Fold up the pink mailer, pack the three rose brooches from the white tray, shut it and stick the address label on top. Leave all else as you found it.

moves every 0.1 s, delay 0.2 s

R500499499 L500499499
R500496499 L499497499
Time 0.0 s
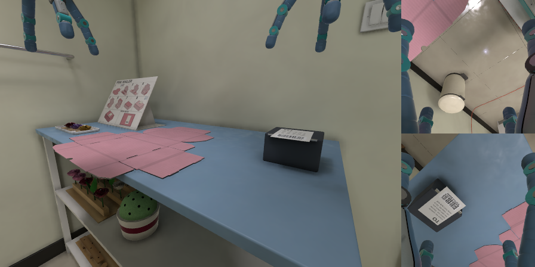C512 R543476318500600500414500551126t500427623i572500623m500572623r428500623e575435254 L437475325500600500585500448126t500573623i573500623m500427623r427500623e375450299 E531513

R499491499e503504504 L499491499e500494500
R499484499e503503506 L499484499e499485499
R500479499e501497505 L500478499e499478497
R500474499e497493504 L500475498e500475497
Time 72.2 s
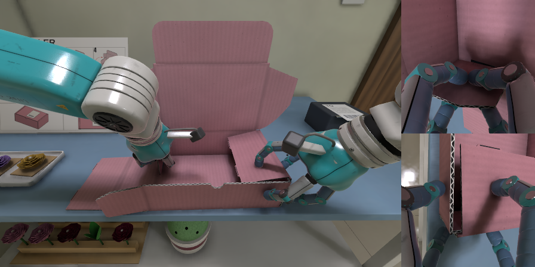C532 R533555305458583536559495581066t500461623i540500623m500540623r460500623e622516257 L476560328498584554572538443004t500509617i510500617m500492616r493500616e408493292 E500532

R500495497476499498500
R500494498474499498500i496500500
R500494500473499497500
R500494501473499497500i495500499
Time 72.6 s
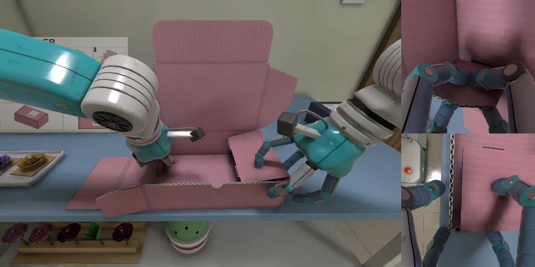C532 R533554304459590514558514580066t500460623i541500623m500540623r460500623e620511265 L476560328498584554572538443004t500509617i510500617m500492616r493500616e408493292 E500532

R500494503475500498500i494500499
R500496509485500499500
R500499515495501499500
R500501519501502499500
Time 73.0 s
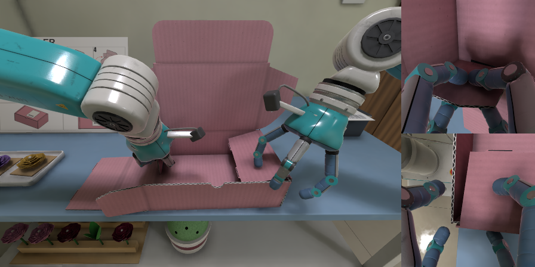C532 R533551304462590479559541570066t500460623i541500623m500540623r460500623e613508274 L476560327498584554572538443004t500509617i510500617m500492616r493500616e408493292 E500532

R500502520504502499500
R499502520508502499500i500500501
R499503519511503499500i501500501 L500506500
R499504519513503499500i502500501 L500503501
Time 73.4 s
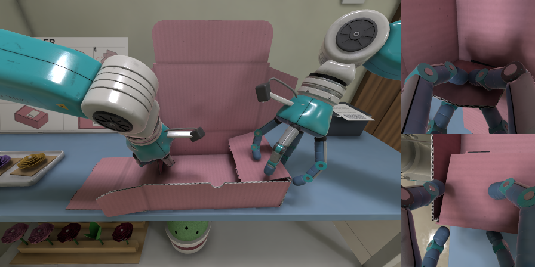C532 R533551310462590477560542568066t500460623i536500622m500540623r460500623e610507277 L476560328498584554572538443004t500509617i510500617m500492616r493500616e408493292 E500532

R499504517514503499500i503500501 L500501501
R499503511510503499500i503500501 L500500502
Ri503500500
R500500501501500500500i502500500
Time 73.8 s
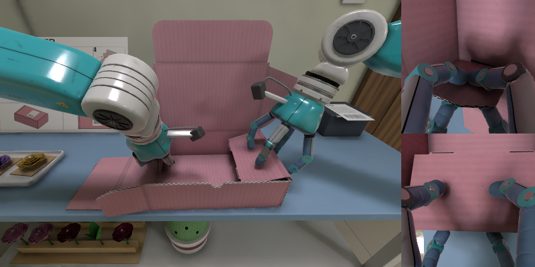C532 R532552318462592495563530572066t500460623i537500623m500540623r460500623e610506277 L476559328498585553572538442004t500509617i510500617m500492616r493500616e408493292 E500532

R500500500
hold
R500501500500500499500
R499504502500500492500
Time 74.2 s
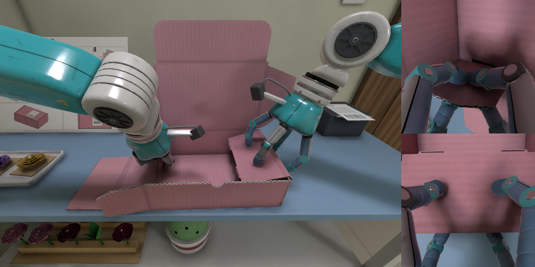C532 R532552319462593499563527572066t500460623i540500623m500540623r460500623e610507277 L476559328498585553572538442004t500509617i510500617m500492616r493500616e408492292 E500532

R498507503500500485500t500504500i496500500m500496500r504500500
R498510503500500480500t500511500i488500500m500488500r512500500
R500512501500500479500t500504500i495500500m500495500r505500500
R502511500501500482500t500504500i501500500m500495500r506500500
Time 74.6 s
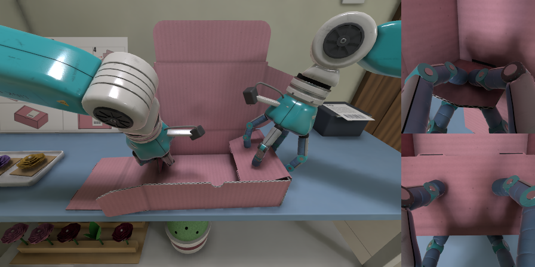C532 R532554320472596499566520573065t500461623i540500623m500539623r460500623e606505280 L476559328498585553572538442004t500509616i510500617m500492616r493500616e408492292 E500532

R503509500500500486500t500497500m500495500r506500500
R502506501500500492500
R501503500m500495500r506500500
R502501500m500495500r506500500
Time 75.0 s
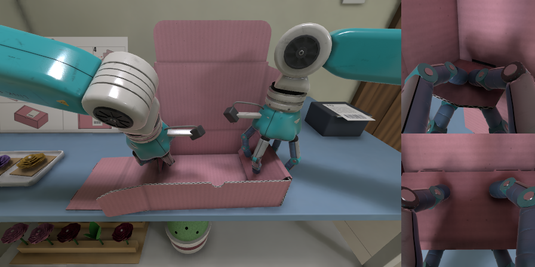C532 R532559321497600500568502573052t500466623i538500623m500532623r469500623e598503286 L476559328498585553572538442004t500509617i510500617m500492616r493500616e408492292 E500532

Rm500495500r506500500
R501501500m500495500r506500500
Rm500495500r506500499
Rm500495500r501500499
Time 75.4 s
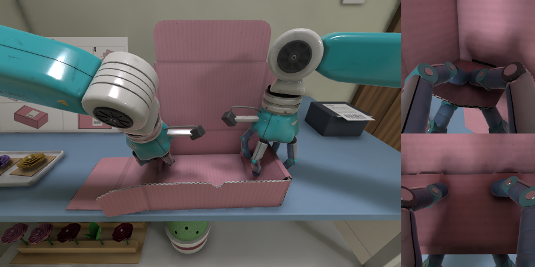C532 R533560321500600500568501573048t500464623i540500623m500525623r476500624e597504286 L476559328498585553572538442004t500509616i510500617m500492616r493500616e408492292 E500532

R501500500m500495500
R501501500m500495500
Rt500510498i485500497m500487494r515500494
Rt500521494i470500490m500475485r528500485
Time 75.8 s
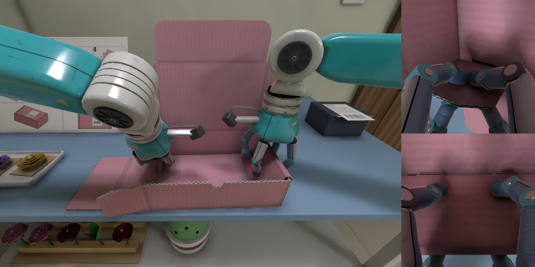C532 R533560321500600500568501573044t500464623i540500623m500521623r478500623e597504286 L476559328498585553572538442004t500509616i510500617m500492616r493500616e408492292 E500532

R501500500t500528488i461500482m500467475r535500476
Rt500523490i468500485m500471478r529500479
R499499500t500520491r529500479
Rt500515494i476500489m500475481r526500481
